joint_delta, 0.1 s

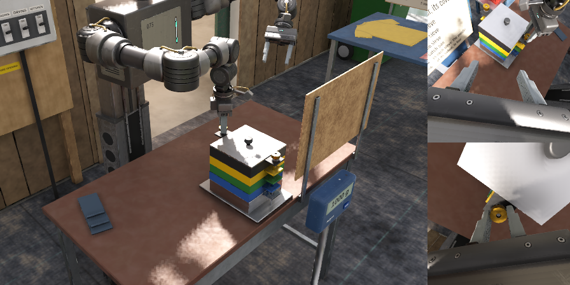R joints 93 9 -94 111 -85 1 151, 436 -54 228, 0 1 -100, 64 -76 0, 29. L joints 108 62 -95 122 -49 19 89, 487 210 399, 20 -67 -71, -96 -28 0, 71. Torso joints 828. Base. Camera 1167 -1180 1049, -47 69 -55, 82 57 1

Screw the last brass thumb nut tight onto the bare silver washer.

R502500499501501501504495 B500500500
